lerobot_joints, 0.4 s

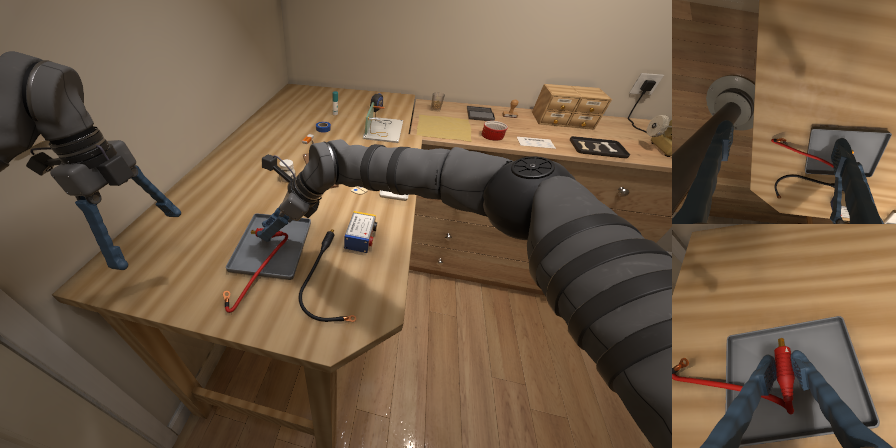R joints 90 3 -107 59 -71 50 -52, 639 173 60, 9 61 -78, 99 -15 0, 19. L joints 75 61 -58 99 -134 134 64, 500 350 175, -5 -17 -98, 97 -25 0, 124. Camera 104 1 564, 74 1 -67, 2 -100 0
{"right_j1.pos": 89.6, "right_j2.pos": 2.5, "right_j3.pos": -106.7, "right_j4.pos": 58.9, "right_j5.pos": -70.7, "right_j6.pos": 49.9, "right_j7.pos": -52.1, "right_grip.pos": 16, "left_j1.pos": 75.3, "left_j2.pos": 61.1, "left_j3.pos": -58.2, "left_j4.pos": 99.4, "left_j5.pos": -134.4, "left_j6.pos": 134.4, "left_j7.pos": 64.0, "left_grip.pos": 100}

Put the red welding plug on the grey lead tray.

{"right_j1.pos": 86.4, "right_j2.pos": 1.5, "right_j3.pos": -106.9, "right_j4.pos": 55.9, "right_j5.pos": -71.0, "right_j6.pos": 48.6, "right_j7.pos": -54.0, "right_grip.pos": 0, "left_j1.pos": 75.2, "left_j2.pos": 61.1, "left_j3.pos": -58.2, "left_j4.pos": 99.4, "left_j5.pos": -134.3, "left_j6.pos": 134.4, "left_j7.pos": 64.0, "left_grip.pos": 100}
